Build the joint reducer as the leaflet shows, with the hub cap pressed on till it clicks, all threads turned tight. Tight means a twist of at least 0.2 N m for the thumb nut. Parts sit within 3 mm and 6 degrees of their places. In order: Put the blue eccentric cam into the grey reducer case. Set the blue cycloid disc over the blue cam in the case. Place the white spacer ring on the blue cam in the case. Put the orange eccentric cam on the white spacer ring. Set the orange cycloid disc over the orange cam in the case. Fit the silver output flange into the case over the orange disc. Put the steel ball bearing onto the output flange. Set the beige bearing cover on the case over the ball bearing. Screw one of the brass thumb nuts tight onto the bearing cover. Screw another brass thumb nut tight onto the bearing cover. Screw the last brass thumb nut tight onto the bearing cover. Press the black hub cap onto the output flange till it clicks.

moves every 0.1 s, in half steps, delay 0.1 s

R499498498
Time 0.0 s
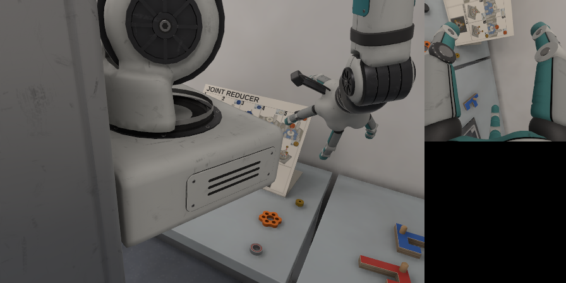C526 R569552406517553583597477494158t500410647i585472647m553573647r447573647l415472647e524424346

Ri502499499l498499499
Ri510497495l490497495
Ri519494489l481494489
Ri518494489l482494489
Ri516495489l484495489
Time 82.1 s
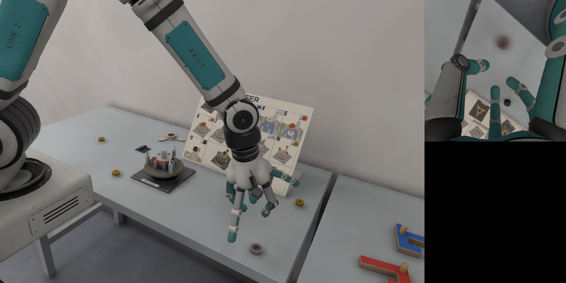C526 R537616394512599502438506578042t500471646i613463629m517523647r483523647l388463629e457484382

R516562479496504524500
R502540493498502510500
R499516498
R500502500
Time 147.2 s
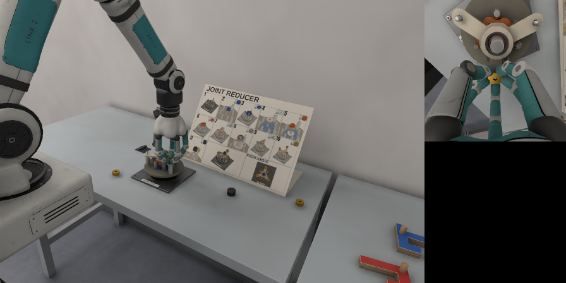C526 R474615462500600500587500451019t500483646i516494645m512513646r491515646l483496645e432478407

R499496498500574500500
R499496498500574500500i475513481m477482481r514474480l530500480
R499496498502576499500r512473480l531497480
R500496497502564499500i476517481m476483480r509472480l531495480
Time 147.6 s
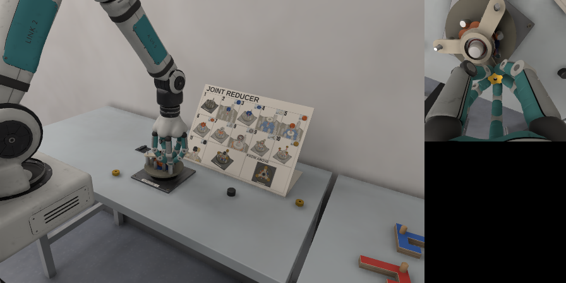C526 R474615462500600500542500409019t500483646i514490645m513512646r495517645l484497645e432478407

R500496497500536500500i477519481m475483480r507471480
R500496497500514500500r506470480l528503481
R500496497500506500500i478520482l528504481
Ri478521481r505469479
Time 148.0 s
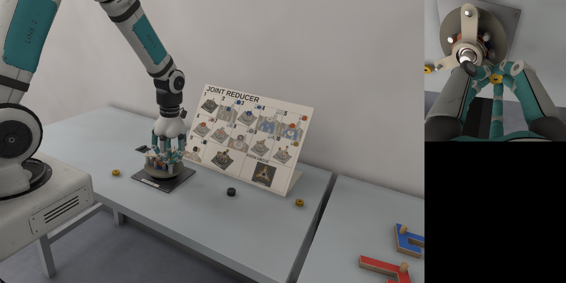C526 R474615462500600500527500404019t500483646i514490645m513512646r495517645l485493645e432477407

hold
hold
Rt500512494i487512491m485489491r507483490l517502491
Rt500501499i499501499m499499499r501498499l502500499
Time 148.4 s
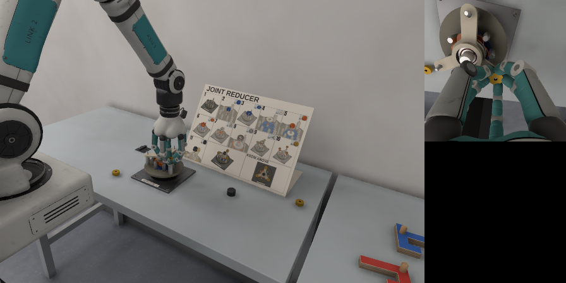C526 R474615462500600500527500404019t500483646i515490645m513512646r495517645l485493645e432477407

Rt500499500i501500500m501500500r500501500l499500500
Rm500501500r499500500
Rt500500499i500501499r499500499
Rt500500499i500501499m499501499r499500499l500499499
Rt500496499i504500499m501504499r496503499l497498499
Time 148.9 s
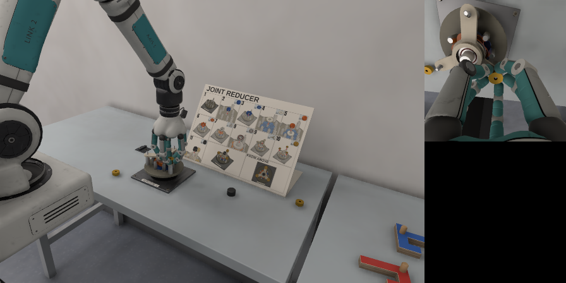C526 R474615461500600500526500403024t500480646i517489646m515514646r494519645l483493646e432477407

Rt500494500i506502500m501506499r493503500l494498500
Ri507503501m500506500r493502501l494499501
Rr495500502l496500502
R500496497t500500501i502501501m499502501r497499501l498501501
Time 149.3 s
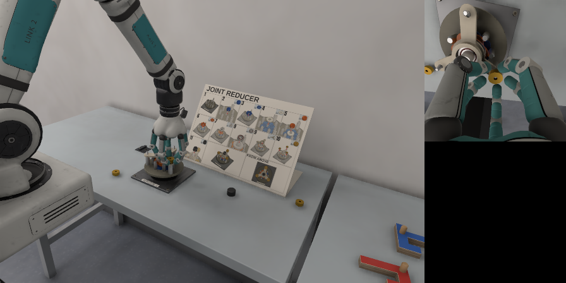C526 R474615461500600500526500403034t500475646i523492646m515520646r487521646l477491646e432477407

R500490497
R499480498500498500500t500499500i501500500m500501500r499500500l499501500
R499466498502492499500t500499500i501500500m500501500r499501500l499500500
R487460503506476495500
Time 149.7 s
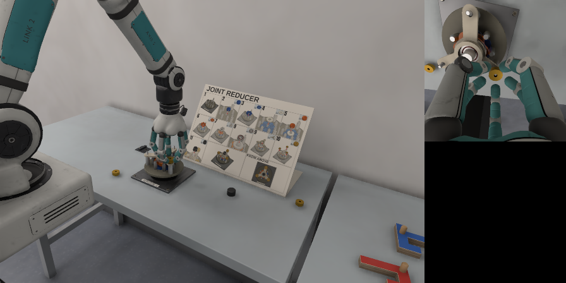C526 R474611462500600500528500404035t500474646i524492646m515521646r486521646l476492647e430476404

R463462512515446487500
R446472519522422476500
R442484518525414468500
R442494515524412467500
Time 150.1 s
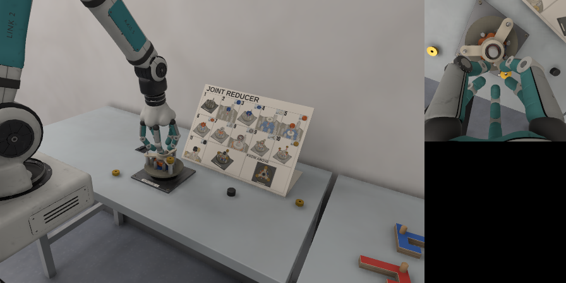C526 R464605466512598518573504431036t500474647i525492646m515521646r485521646l475492647e419471394

R443498514517410465500
R446500514507408465500
R448500512497406469500
R447502511490406472500
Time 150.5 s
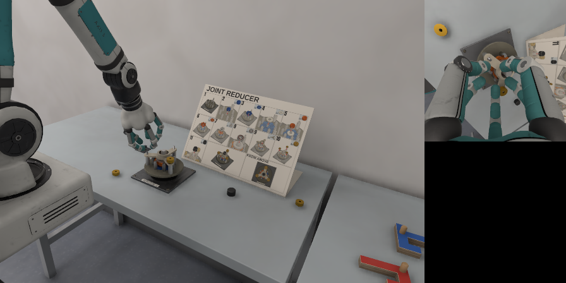C526 R450605470517592536598481503036t500474647i525492646m515521646r485521646l475492647e413469388

R445506509485408473500
R447508508482406473500
R447512508481406474500
R448518507476408481500
